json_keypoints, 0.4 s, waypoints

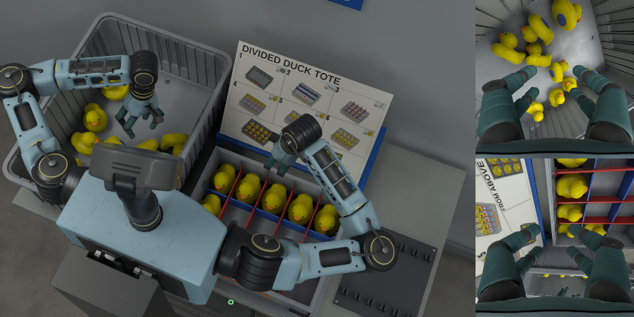R 401 -158 252, 9 24 -97, -100 4 -9, 36, tips 19 -26 131, 19 26 131, -19 26 131, -19 -26 131. L 350 223 230, -25 11 -96, -83 50 27, 47, tips 19 32 131, 19 -32 131, -19 -32 131, -19 31 131. Base. Camera -240 -343 1699, 37 18 -91, 40 -92 -1
{"right": {"points": [389.5, -187.0, 368.3, 428.8, -159.1, 254.8, 372.6, -156.8, 249.9], "thumb": [18.8, -26.3, 130.6], "index": [18.6, 26.4, 131.0], "middle": [-18.6, 26.1, 130.7], "ring": [-18.6, -26.4, 130.8]}, "left": {"points": [379.1, 209.6, 345.7, 321.8, 239.6, 239.2, 377.3, 206.2, 221.1], "thumb": [19.0, 31.8, 131.3], "index": [18.6, -31.7, 131.2], "middle": [-18.6, -31.8, 131.5], "ring": [-18.6, 31.4, 131.5]}, "base": [0.0, 0.0, 0.000]}

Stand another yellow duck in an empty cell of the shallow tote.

{"right": {"points": [389.6, -186.8, 368.2, 429.1, -159.0, 254.7, 372.6, -156.7, 249.8], "thumb": [18.8, -26.4, 130.6], "index": [18.6, 26.8, 130.8], "middle": [-18.6, 26.4, 130.6], "ring": [-18.6, -26.0, 130.8]}, "left": {"points": [416.4, 347.6, 284.1, 370.2, 392.1, 177.2, 416.5, 346.3, 159.4], "index": [18.6, -32.1, 131.2], "middle": [-18.6, -31.7, 131.6], "ring": [-18.6, 31.3, 131.5]}, "base": [-0.2, 0.0, 0.000]}
